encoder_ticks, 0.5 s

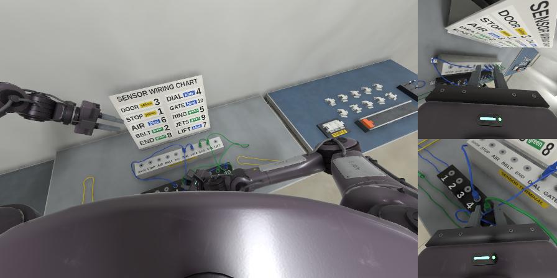R joints 51 32 -115 118 1 -39 -126, 261 105 67, 24 66 -71, 94 -34 0, 28. L joints 66 91 -74 99 -59 37 -36, 446 366 247, 22 -66 -72, 54 -53 65, 28. Torso joints 873. Base. Head 0 60. Camera 121 3 707, 49 0 -87, 0 -100 0
2629,2408,740,3387,2061,1608,612,28,2794,3079,1205,3170,1379,2472,1641,28,873,0,0,2048,2049,2733

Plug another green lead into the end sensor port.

2755,2560,829,3581,1847,1613,826,28,2794,3078,1205,3168,1378,2472,1640,28,873,0,0,2048,2047,2733
